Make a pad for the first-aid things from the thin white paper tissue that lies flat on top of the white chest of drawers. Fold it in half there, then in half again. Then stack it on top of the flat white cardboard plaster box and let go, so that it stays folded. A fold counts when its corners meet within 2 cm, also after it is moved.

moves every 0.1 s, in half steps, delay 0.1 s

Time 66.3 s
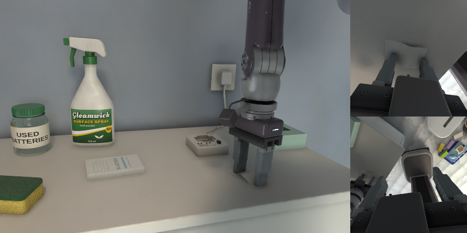C515 R612503376501600499588499453094e618397326 L539567380500600500550500414049e539440384

L501510498500500500493
hold
L500510497500500500495
hold
hold
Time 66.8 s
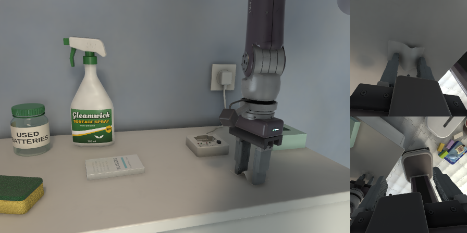C515 R612503376500600499588499453094e618397326 L539567380500600500550501414039e540440384

hold
L500508497
L500500497
L500492497500500500506
L498482499
L497470500500500500525
L496464502
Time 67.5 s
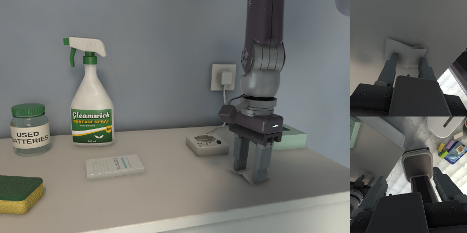C515 R612503376501600499588499453094e618397326 L539564381500600500550500414059e539438384

L493466502500500500524
L490474500
L492482501
L496490499
hold
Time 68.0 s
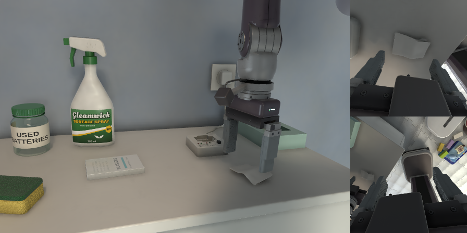C515 R612503376501600499588499453094e618397326 L537557381500600500550500414094e537430382

hold
L514512505500504500500
L526524512500508500500
L521530509500508500500
L508530503
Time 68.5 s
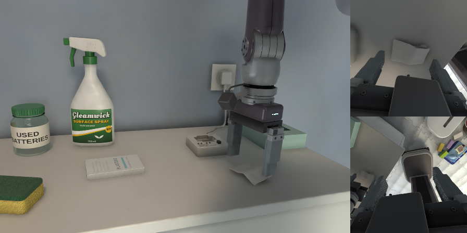C515 R612503376501600499588499453094e618397326 L540561383500600500547500412094e540433383

L500524497501500498500
L498518496
L500512497
L501506498
hold
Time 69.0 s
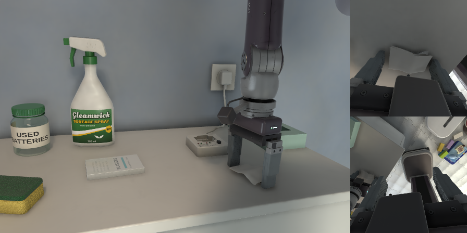C515 R611502376501600499588499453094e618397326 L540567383500600500547500412094e540439384

hold
L500498497500500500485
hold
L501498498
hold
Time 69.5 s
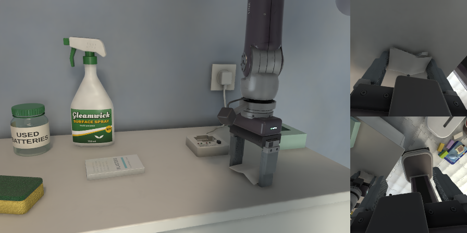C515 R612503376501600499588499453094e618397326 L540567383501600500547500412079e540440384

hold
L500498497500500500490
L500498497500500500490
L501498498502500501496
hold
L501498498500500500500
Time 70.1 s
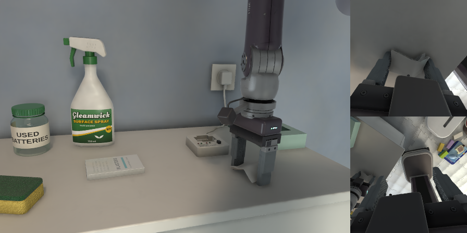C515 R612503376501600499588499453094e618397326 L540567383500600500547500412066e540440384

hold
hold
hold
hold
L500492497
L500484497
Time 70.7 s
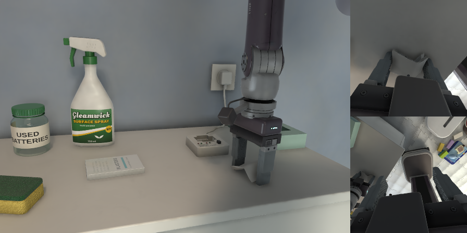C515 R612503376501600499588499453094e618397326 L540567383500600500547500412065e540440384

L501474498
L502464497
L500460497
L500460497
L501474498
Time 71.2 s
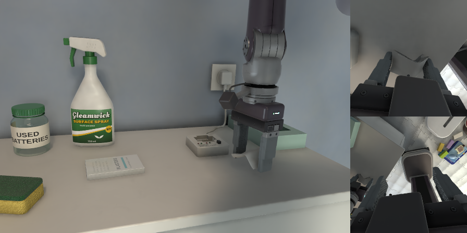C515 R612503376501600499588499453094e618397326 L540559383500600500547500412065e540432383

hold
hold
L483492499500484500500
L463484499500468500500
L443482499500462500500
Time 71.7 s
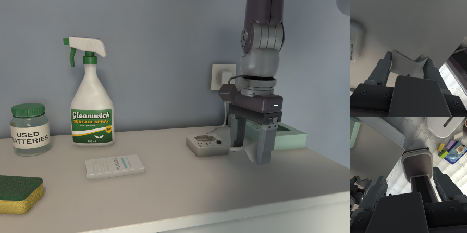C515 R612503376500600499588499453094e618397326 L538556383500600500554500416065e539429382

L432482500500462500500
L427486499500462500500
L426488501500462500500
L428488502500462500500
L428490502499462502500
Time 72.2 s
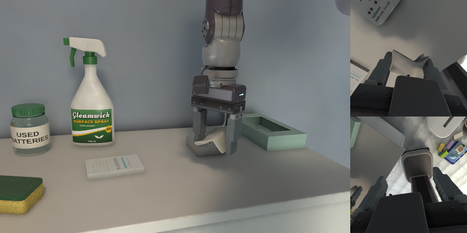C515 R612503376500600499588499453094e618397326 L519552384501600500580499440065e522425380

Re499502502 L425492502499462502500e441496487
Re499504502 L424492504502462501500e438498492
Re500504500 L425494502502462501500e441500487
L425494502500462500500e451504475
L425494502500462500500
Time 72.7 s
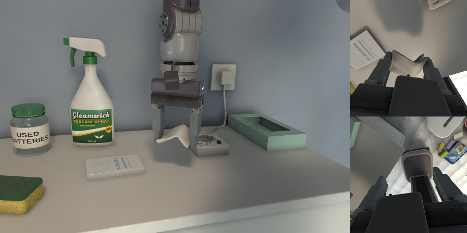C515 R612503376501600499588499453094e618397326 L499551384500600500596500471065e506424377

L426496501500462500500
L425498502502462501500
L426500501502462501500
L426502501499462502500
L429504500499462502500
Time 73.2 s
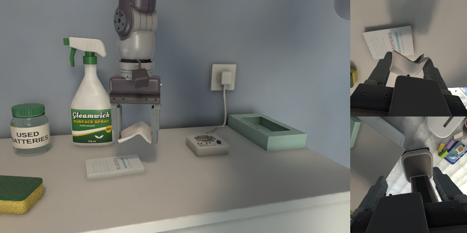C515 R612503376500600499588499453094e618398325 L479551385500600500600499507065e494426370

L444508500500462500500
L463512499502464501500
L481508498500478503500
L496500499
hold
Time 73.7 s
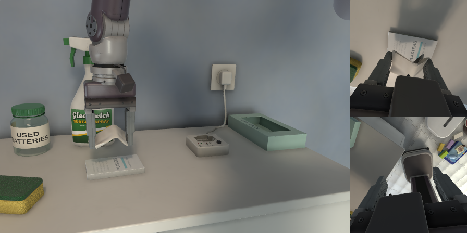C515 R612503376501600499588499453094e618398325 L468554386500600500594500534065e488432367

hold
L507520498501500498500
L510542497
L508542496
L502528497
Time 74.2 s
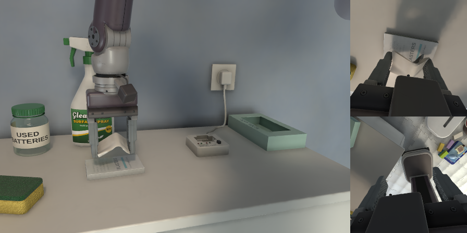C515 R612503376501600499588499453094e618398325 L469559386501600500594499534065e488436368

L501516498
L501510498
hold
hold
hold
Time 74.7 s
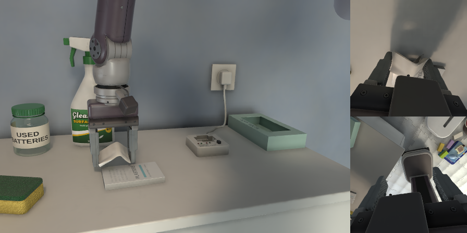C515 R612503376501600499588499453094e618398325 L469563386500600500594500534065e488441368

L502490497
L506484492
L518480484
L528482474
L535488469
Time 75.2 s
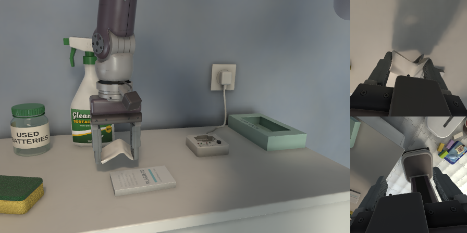C515 R612503376501600499588499453094e618398325 L471560384500600500594500534065e488437368

L540496465
L535504469
L527512475
L515514484
L506512492
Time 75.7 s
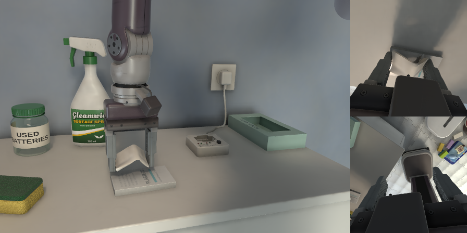C515 R612503376501600499588499453094e618398325 L480561376500600500594500534065e490435367

L502508497
L501506498
hold
hold
hold
L504492495
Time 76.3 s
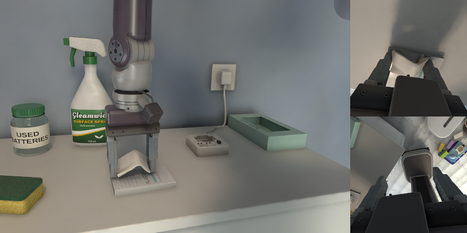C515 R612503376501600499588499453094e618398325 L480564376500600500594500534065e490437367

L509488492
L517488485
L522494482
L522502482
L518508484
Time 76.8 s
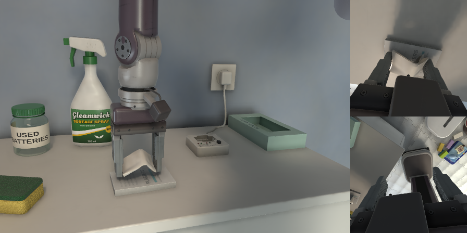C515 R612503376501600499588499453094e618398325 L484562373500600500594500534065e491435367

L510508490
L504506495
L501502498
hold
L501498498
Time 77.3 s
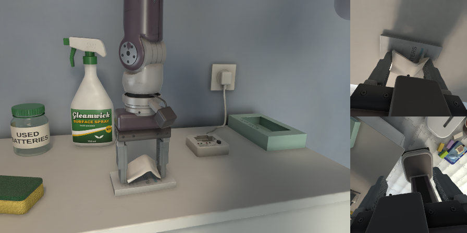C515 R612503376501600499588499453094e618398325 L486564372500600500594500534065e493437365

hold
L501498498500500500509
hold
hold
L500498497502500501497
hold
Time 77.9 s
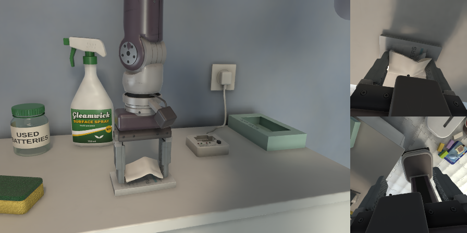C515 R612503376501600499588499453094e618398325 L486564372500600500594500534074e493437365

hold
L500498500500500500511
hold
hold
hold
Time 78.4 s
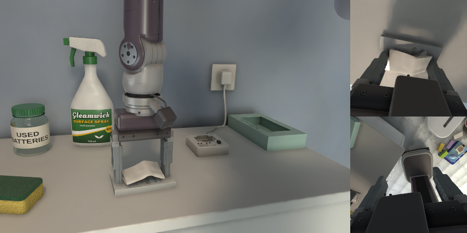C515 R612503376501600499588499453094e618398325 L485564372500600500594500534082e493437365

L502496497500500500512
hold
hold
L500496497
L500492497
L501484498
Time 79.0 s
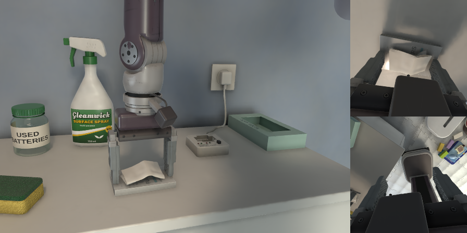C515 R612503376501600499588499453094e618398325 L486564372500600500594500534094e493437365

L501474498
L497454498
Re500500500 L489434494e491438495
Re500502500 L474418488e480424487
L458414480
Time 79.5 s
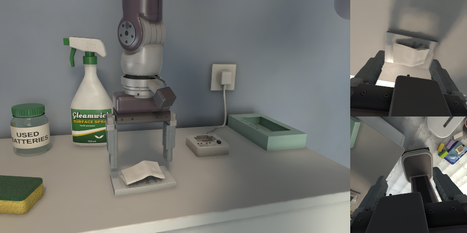C515 R612503376501600499588499453094e618398325 L485554372500600500594500534094e493427364

L440422473
L428434469
L434452471
L449470478
L471486488
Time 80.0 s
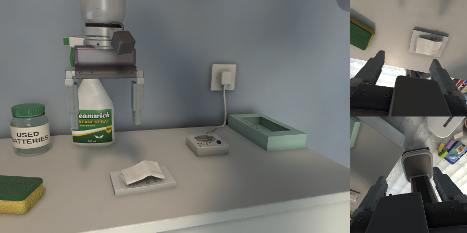C515 R612503376501600499588499453094e618398325 L469536366500600501594499534094e487412353

hold
hold
hold
hold
hold
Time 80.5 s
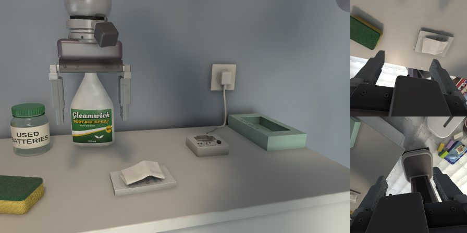C515 R612503376501600499588499453094e618398325 L466534365500600500594500534094e486411352

hold
hold
hold
hold
hold
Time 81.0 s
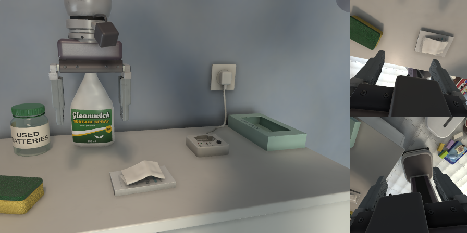C515 R612503376501600499588499453094e618398325 L466534365500600500594500534094e486411352

hold
hold
hold
hold
hold
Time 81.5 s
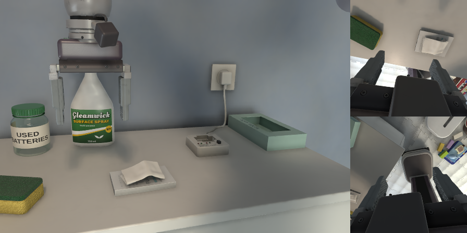C515 R612503376501600499588499453094e618398325 L466534365500600500594500534094e486411352

done
